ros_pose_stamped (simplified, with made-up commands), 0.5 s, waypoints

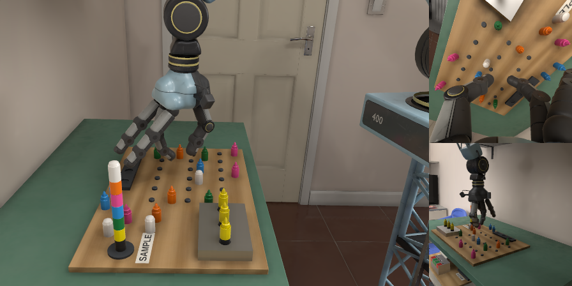R 589 -130 102, 2 -5 -100, 94 34 1, 27, tips 0 -26 176, 30 125 157, 0 24 178, -30 124 157. Camera 679 599 425, -20 -90 -39, -98 21 3
pose: {position: {x: 0.5892, y: -0.1300, z: 0.1024}, orientation: {x: 0.575, y: 0.818, z: -0.014, w: 0.025}}
gripper: {position: 0.0270}
thumb: {thumb_x: 0.0000, thumb_y: -0.0262, thumb_z: 0.1756}
index: {index_x: 0.0303, index_y: 0.1245, index_z: 0.1572}
middle: {middle_x: 0.0000, middle_y: 0.0241, middle_z: 0.1781}
ring: {ring_x: -0.0303, ring_y: 0.1244, ring_z: 0.1572}

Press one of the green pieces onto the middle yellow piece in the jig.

pose: {position: {x: 0.6317, y: -0.2851, z: 0.0822}, orientation: {x: 0.574, y: 0.819, z: 0.010, w: 0.008}}
gripper: {position: 0.0272}
thumb: {thumb_x: 0.0000, thumb_y: -0.0260, thumb_z: 0.1753}
index: {index_x: 0.0303, index_y: 0.1239, index_z: 0.1579}
middle: {middle_x: 0.0000, middle_y: 0.0237, middle_z: 0.1776}
ring: {ring_x: -0.0303, ring_y: 0.1242, ring_z: 0.1579}
